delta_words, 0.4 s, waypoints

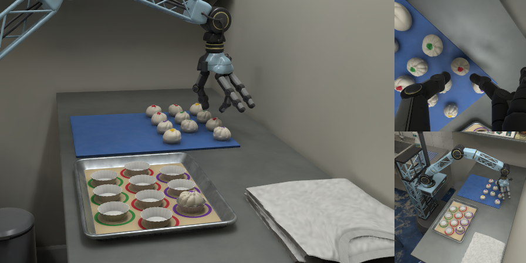R 68 425 1654, 3 100 -1, 82 -3 -58, 42, tips 0 -34 176, 30 124 157, 0 32 178, -30 124 158. Base. Camera 523, 1 30 95, 100 -3 0

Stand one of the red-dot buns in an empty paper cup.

R right 4 down 7 away 2 cw 4 open 22t500489500i500500500m500511500r500501499 B500500500
